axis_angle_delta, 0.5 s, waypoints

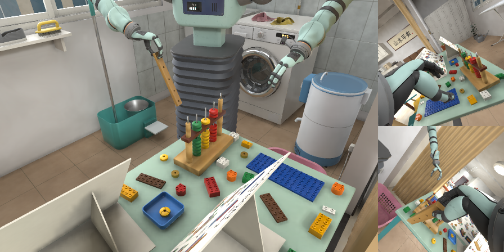R 383 -83 1011, 2 39 -92, 16 91 39, 7, tips 13 28 104, 20 47 105, 5 47 105. L 390 353 963, 20 -34 -92, -94 19 -28, 50, tips 13 -8 105, 20 -70 105, 5 -71 105. Base. Camera 1230 371 1320, -77 -31 -55, -35 94 -3

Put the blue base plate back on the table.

right position: 0.1 3.8 0.8; rotation: 0.88 -0.20 0.42 12.1; gripper: 0.0; thumb: 0.2 1.7 -0.6; index: -0.1 -0.9 -0.4; middle: -0.1 -0.7 -0.3
left position: -1.5 -11.0 2.3; rotation: -0.92 0.38 0.14 19.0; gripper: 5.1; thumb: 0.0 0.0 0.0; index: 0.0 0.0 0.0; middle: 0.0 0.0 0.0
base: 0.0 0.0 0.0
